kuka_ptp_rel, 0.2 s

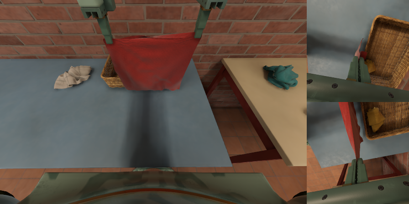R joints 123 25 -90 75 158 -133 10, 545 -147 343, -1 -1 -100, 100 2 -1, 2. L joints 134 25 -110 78 158 -113 -5, 542 153 326, -1 0 -100, 100 0 -1, 2. Torso joints 274. Base. Head 0 56. Camera 164 0 497, 56 0 -83, 0 -100 0

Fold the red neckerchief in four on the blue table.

R: PTP_REL {A1 -1.72, A2 0.88, A3 0.48, A4 2.28, A5 -2.33, A6 1.76, A7 0.00}
R: GRIP(0.0)
L: PTP_REL {A1 -1.40, A2 0.94, A3 0.19, A4 2.19, A5 -2.45, A6 2.11, A7 0.07}
L: GRIP(1.9)
